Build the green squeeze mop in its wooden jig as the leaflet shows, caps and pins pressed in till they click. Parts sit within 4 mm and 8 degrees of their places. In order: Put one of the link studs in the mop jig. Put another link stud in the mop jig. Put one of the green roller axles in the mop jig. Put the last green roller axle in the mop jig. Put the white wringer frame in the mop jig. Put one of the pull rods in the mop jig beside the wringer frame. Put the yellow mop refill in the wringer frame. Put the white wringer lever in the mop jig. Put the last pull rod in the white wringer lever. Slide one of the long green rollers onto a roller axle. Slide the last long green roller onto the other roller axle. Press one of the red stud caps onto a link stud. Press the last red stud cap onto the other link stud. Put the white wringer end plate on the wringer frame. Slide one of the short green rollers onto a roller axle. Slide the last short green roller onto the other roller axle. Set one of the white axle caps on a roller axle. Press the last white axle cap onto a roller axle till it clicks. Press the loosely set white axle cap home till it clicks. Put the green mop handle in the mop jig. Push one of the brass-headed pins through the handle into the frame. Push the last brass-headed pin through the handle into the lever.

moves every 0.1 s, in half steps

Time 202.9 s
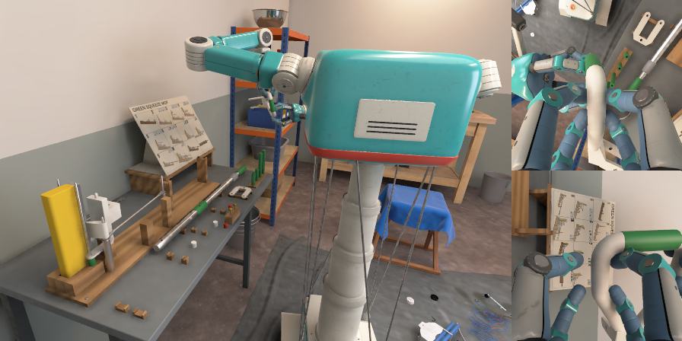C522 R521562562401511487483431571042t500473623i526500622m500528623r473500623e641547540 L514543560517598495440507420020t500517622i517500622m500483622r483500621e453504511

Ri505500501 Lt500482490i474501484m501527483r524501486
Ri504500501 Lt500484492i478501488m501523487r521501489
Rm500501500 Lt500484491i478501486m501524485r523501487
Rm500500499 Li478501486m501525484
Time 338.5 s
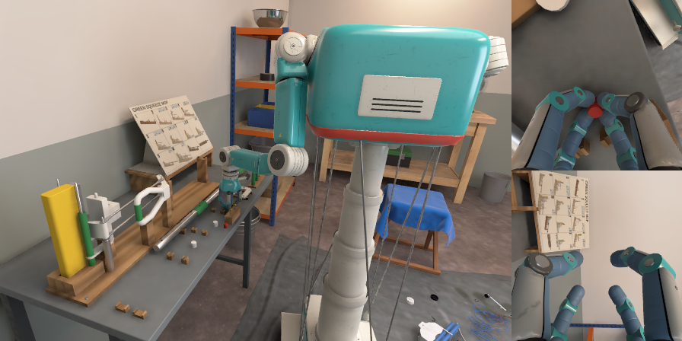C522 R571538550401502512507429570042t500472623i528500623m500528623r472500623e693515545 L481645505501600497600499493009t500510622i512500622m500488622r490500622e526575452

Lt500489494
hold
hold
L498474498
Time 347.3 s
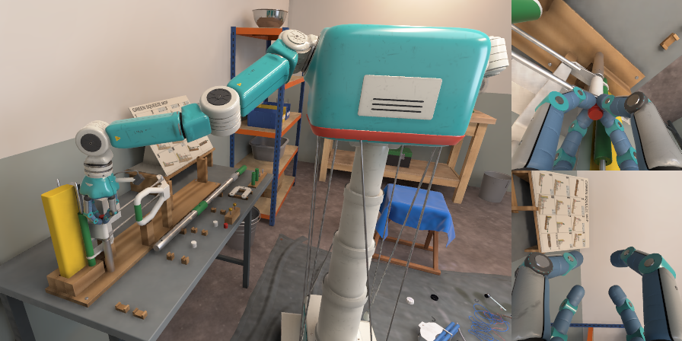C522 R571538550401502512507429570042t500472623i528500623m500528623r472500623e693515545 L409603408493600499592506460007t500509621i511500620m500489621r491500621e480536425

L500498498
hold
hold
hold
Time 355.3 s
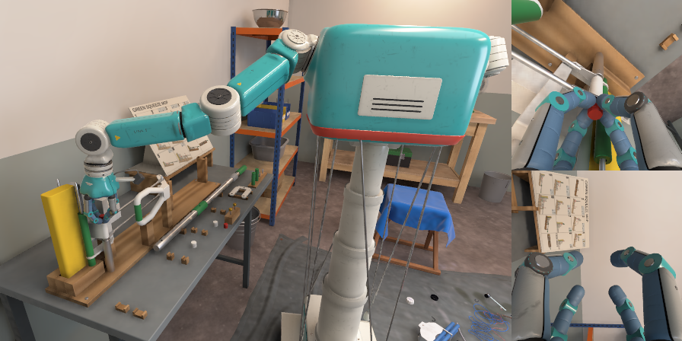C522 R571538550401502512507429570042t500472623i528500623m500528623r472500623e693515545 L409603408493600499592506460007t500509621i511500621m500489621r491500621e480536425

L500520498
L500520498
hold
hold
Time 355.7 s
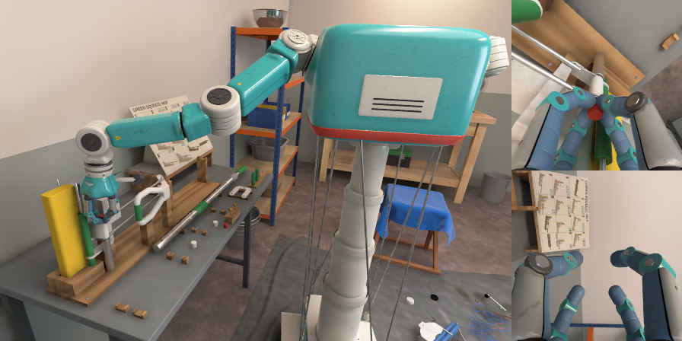C522 R572538550401502512507429570042t500472623i528500623m500528623r472500623e693515545 L409603408493600499592506460007t500508621i511500621m500489621r491500621e480536425

L500524498
L501526496
L501530496i462500463r538500460
L500534498
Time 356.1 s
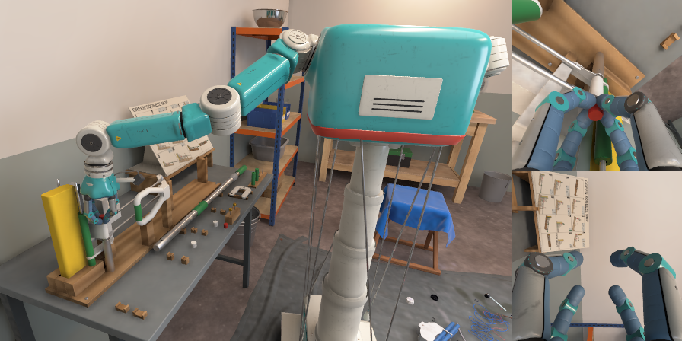C522 R572538550401502512507429570042t500472623i528500623m500528623r472500623e693515545 L409604408493600499592506460007t500508621i510500620m500489621r490500621e479536425

L501536496
L501540496
hold
hold
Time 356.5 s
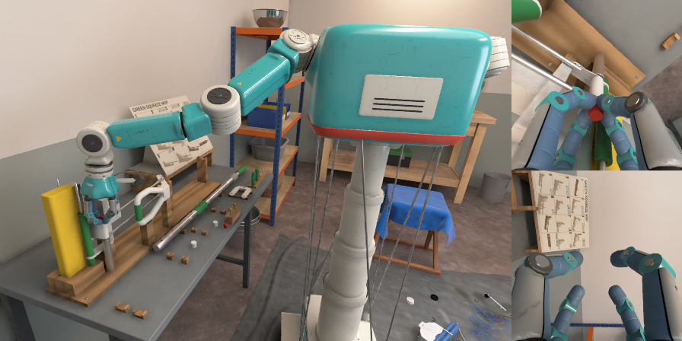C522 R572538550401502512507429570042t500472623i528500623m500528623r472500623e693515545 L409604408492600499592507460007t500508621i510500620m500489621r490500621e479536426

hold
L501542496
L501544496
L500548498
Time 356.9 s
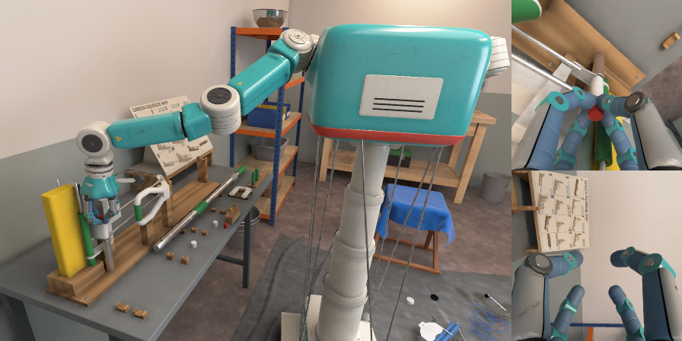C522 R572538550401502512507429570042t500472623i528500623m500528623r472500623e693515545 L409604408492600499591507460007t500508621i510500619m500489621r490500621e479536426

L501550496
hold
hold
L501542496
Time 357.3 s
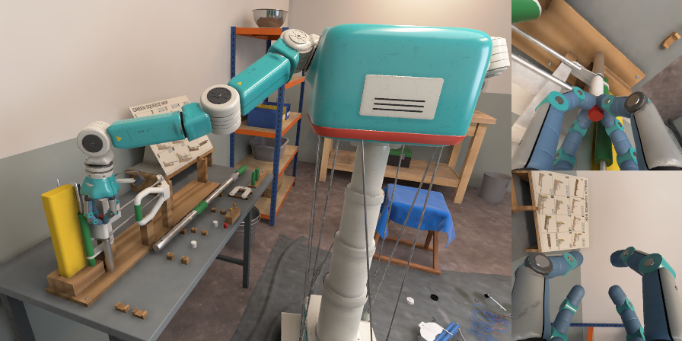C522 R572538550401502512507429570042t500472623i528500623m500528623r472500623e693515545 L409604408492600499591507460006t500508621i510500619m500489621r490500621e479536426

L502532498
L500524498
L501514496
L500506498
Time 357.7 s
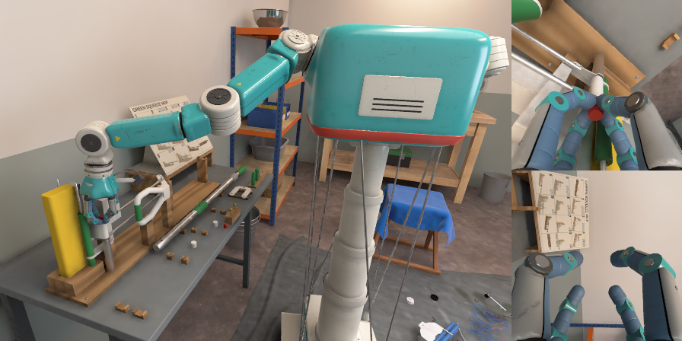C522 R572538550401502512507429570042t500472623i528500623m500528623r472500623e693515545 L409604408493600499592506460007t500508621i510500620m500489621r490500621e480536425

L500498498
hold
hold
Li461500461
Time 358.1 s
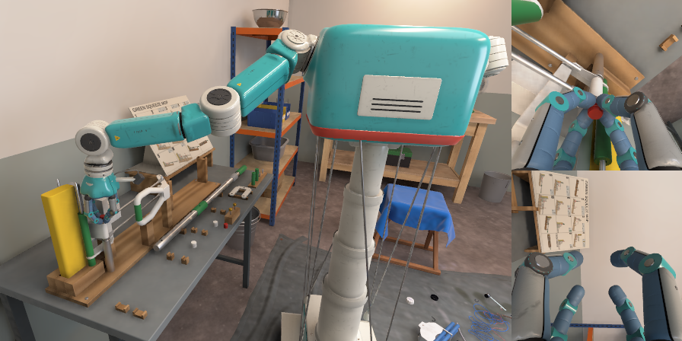C522 R571538550401502512507429570042t500472623i528500623m500528623r472500623e693515545 L409603408494600500592505461007t500509621i511500621m500489621r491500621e480536425

hold
hold
L498498498
L496496497
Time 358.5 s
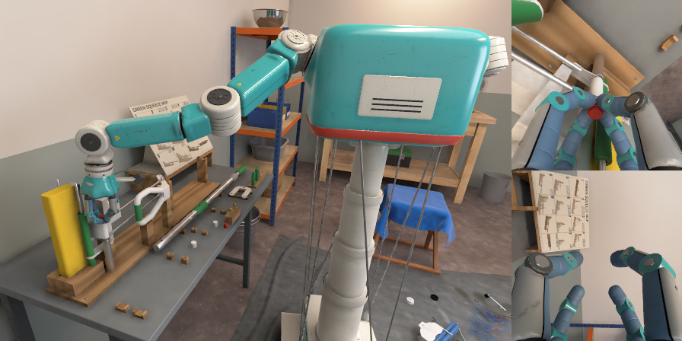C522 R571538550401502512507429570042t500472623i528500623m500528623r472500623e693515545 L409603409494600500592505461007t500509621i511500621m500489621r491500621e480536425

hold
hold
hold
L499492496
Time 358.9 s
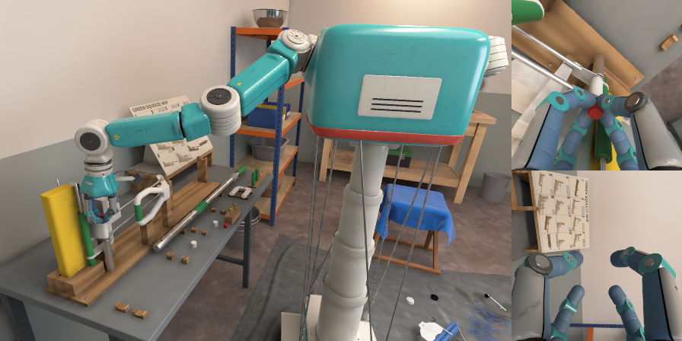C522 R571538550401502512507429570042t500472623i528500623m500528623r472500623e693515545 L409603409494600500592505461007t500509621i511500621m500489621r491500621e480536425

L499486496
L499490496
L498496498
hold
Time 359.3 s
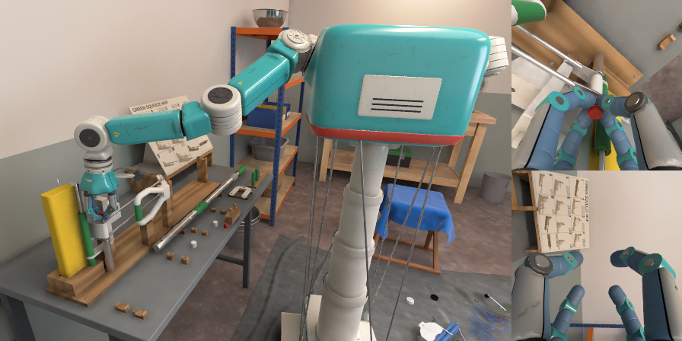C522 R571538550401502512507429570042t500472623i528500623m500528623r472500623e693515545 L409601409494600500592506461007t500509621i511500621m500489621r491500621e481535424

hold
hold
L499502496
L496506497
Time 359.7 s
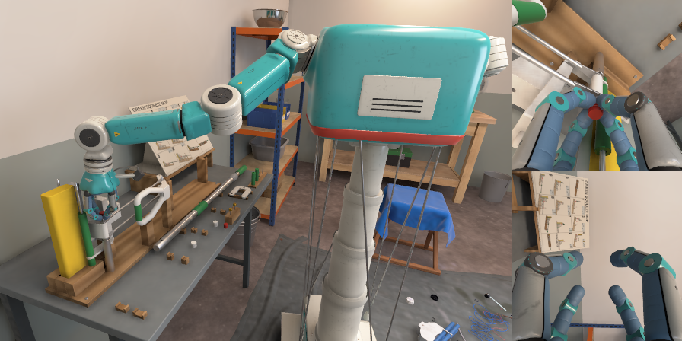C522 R571538550401502512507429570042t500472623i528500623m500528623r472500623e693515545 L409601408494600500592505461007t500509621i511500621m500489621r491500621e481535424

L496508497
hold
L498502498i461500460r538500461
hold
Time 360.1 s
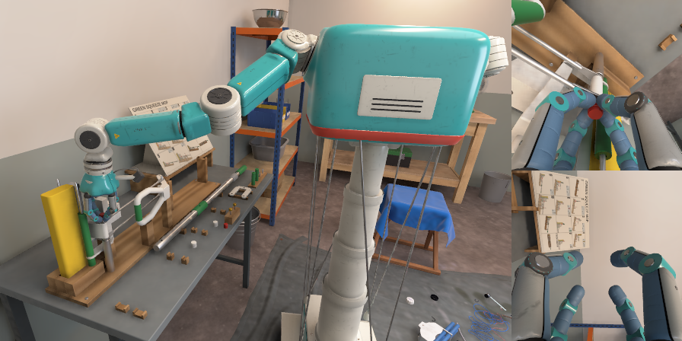C522 R571538550401502512507429570042t500472623i528500623m500528623r472500623e693515545 L409602409494600500592505461007t500509621i511500621m500489621r491500621e480535424

hold
hold
Lt500484489i476500483m500524484r524500483
Lt500499500i499500500m500501500r501500500
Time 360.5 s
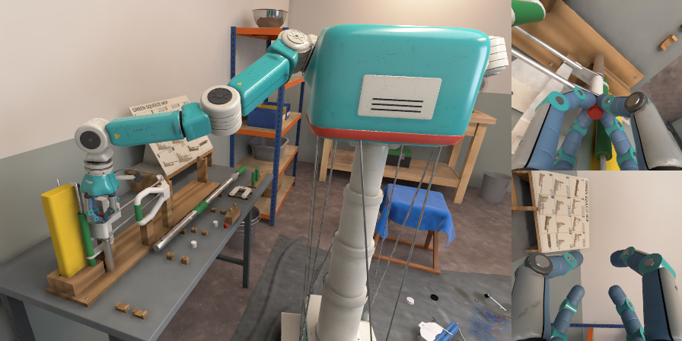C522 R571538550401502512507429570042t500472623i528500623m500528623r472500623e693515545 L409602409494600500592505461007t500509621i511500621m500488622r490500622e480535424

Lt500501500i501500500m500499500r499500500
Lt500502500i502500500m500498500r498500500
Lt500503499i502500499m500498499r498500499
Lt500502499
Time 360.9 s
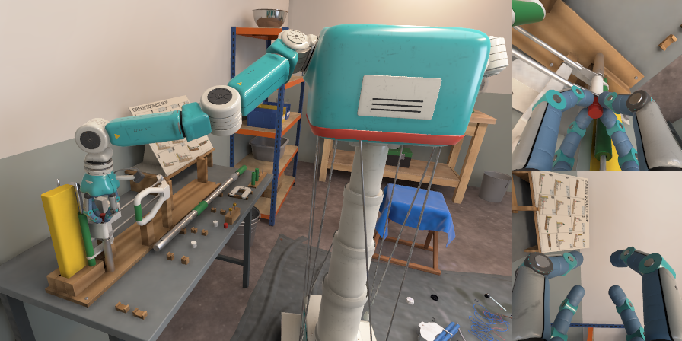C522 R571538550401502512507429570042t500472623i528500623m500528623r472500623e693515545 L409602409494600500592505461013t500512622i514500622m500486622r487500622e481535424

hold
hold
Lt500501500i499500500r499500500
Li500500501r498500500
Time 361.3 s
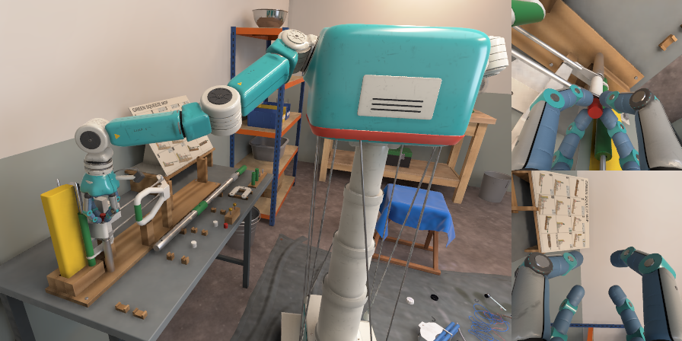C522 R571538550401502512507429570042t500472623i528500623m500528623r472500623e693515545 L409602409494600500592505461015t500513621i514500621m500485622r487500622e481535424

L496494497
L496486497t500502501i502500501m500499501r497500501
L496478497t500503501i502500501m500498501
L496476497i503500501r498500501
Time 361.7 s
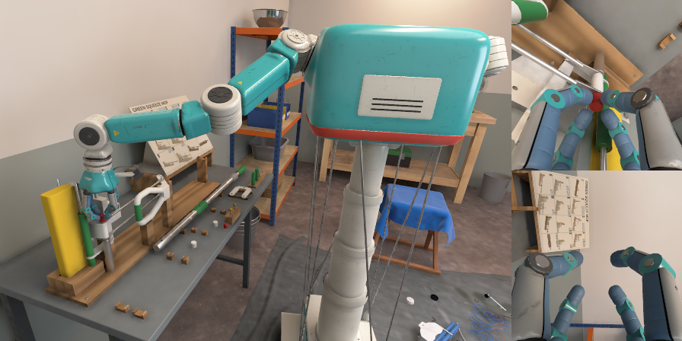C522 R571538550401502512507429570042t500472623i528500623m500528623r472500623e693515545 L409599409494600499592505461018t500515622i515500622m500484622r484500622e481534423

L496482497t500502501r498500501
L496492497m500499501
Lt500501501
hold
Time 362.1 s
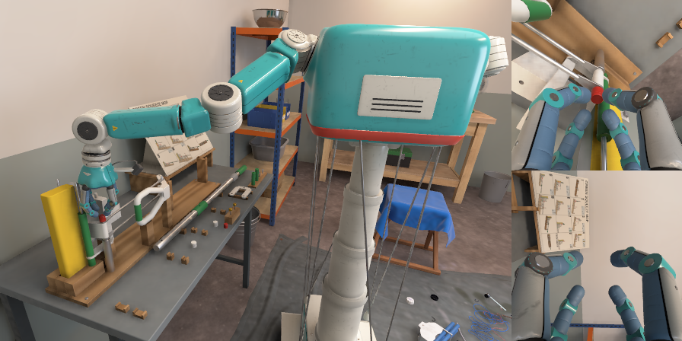C522 R571538550401502512507429570042t500472623i528500623m500528623r472500623e693515545 L409597409494600500592505461022t500517623i517500623m500482623r482500623e481533423

hold
Lt500495500i496500501m500505500r505500500
hold
Lt500495500i495500500m500506500r505500500
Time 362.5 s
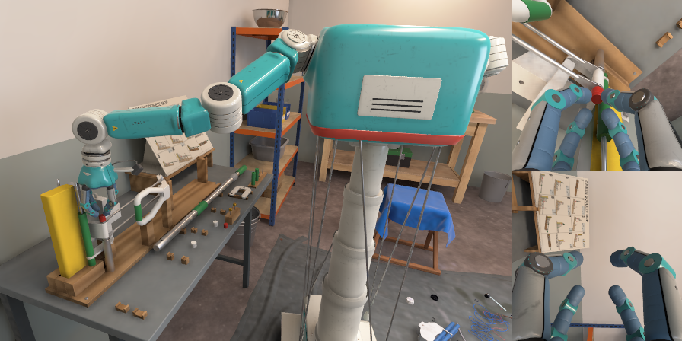C522 R571538550401502512507429570042t500472623i528500623m500528623r472500623e693515545 L409597409494600500592505461016t500514623i515500624m500485624r485500623e481533423

Lt500495500i494500500m500506500r506500500
Lt500495500i494500500m500506500r505500500
Lt500495500i494500500m500506500r506500500
Lt500495500i494500500m500506500r506500500
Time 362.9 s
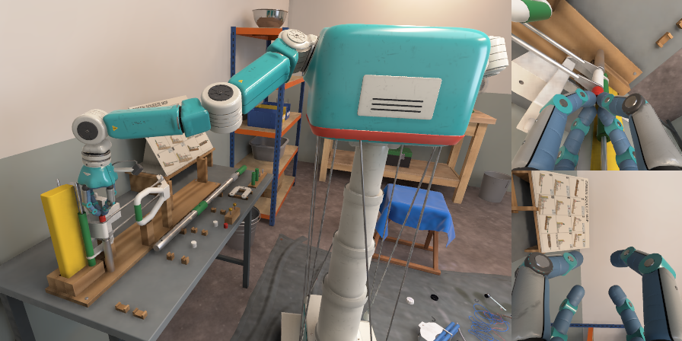C522 R571538550401502512507429570042t500472623i528500623m500528623r472500623e693515545 L409597409494600500592505461004t500509623i510500624m500491624r490500624e481533423

Lt500495500i493500499m500506499r506500499
Lt500498499i496500498m500504498r504500498
Lt500494497i491500495m500509495r509500495
Lr509500496
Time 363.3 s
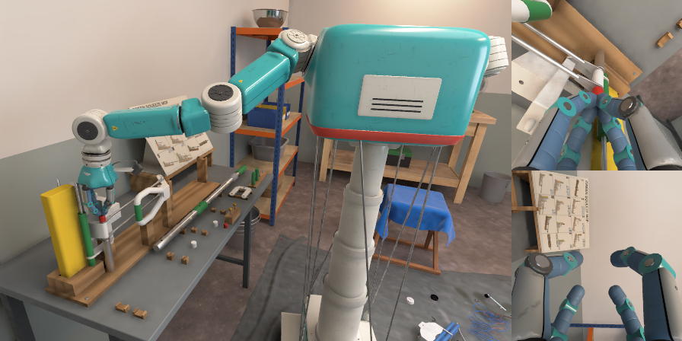C522 R571538550401502512507429570042t500472623i528500623m500528623r472500623e693515545 L408597409494600500592505461001t500507624i508500624m500493624r492500624e481533423

Li491500496m500509496
hold
hold
L498502498
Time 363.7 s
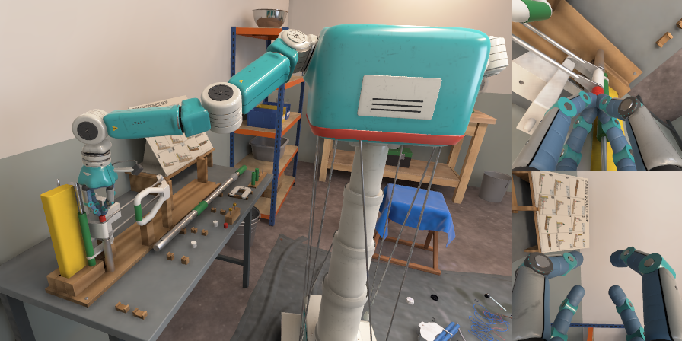C522 R571538550401502512507429570042t500472623i528500623m500528623r472500623e693515545 L409597409494600500592505461000t500507624i507500624m500493624r493500625e481533423

L498506498
L498510498
L499512496
L498514498r508500496
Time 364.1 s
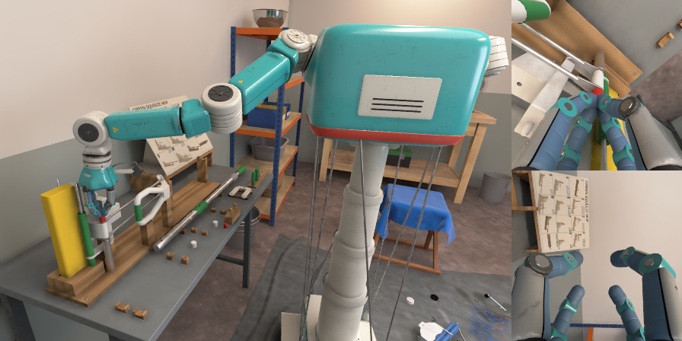C522 R571538550401502512507429570042t500472623i528500623m500528623r472500623e693515545 L409598409493600499592506461000t500507624i507500624m500493624r493500624e481534423

L498518498t500495497i492500496m500508496r507500496
L498524498
L500528498
L500530498
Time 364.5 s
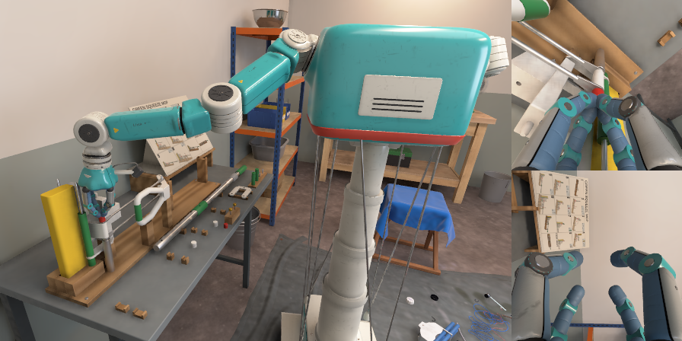C522 R572538550401502512507429570042t500472623i528500623m500528623r472500623e693515545 L408599409493600499592506460000t500507623i507500624m500493624r493500624e480534423

Lt500493496i489500493m500511493r511500494
hold
Li488500494m500512494
Lt500493497
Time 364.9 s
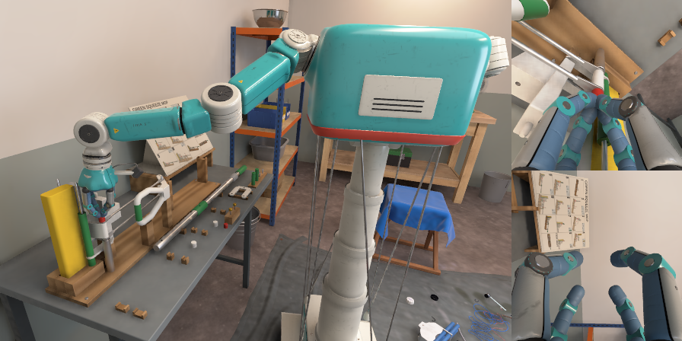C522 R572538550401502512507429570042t500472623i528500623m500528623r472500623e693516545 L408599409492600499592507460000t500506623i508500624m500494624r493500623e480534424

L503514496t500495497i490500495m500509495r509500496
L503490496t500502499i498500497m500501498r501500498
L503456496t500509499i507500498m500491499r492500499
L507416497t500511500i511500499m500488499r489500499e518484477
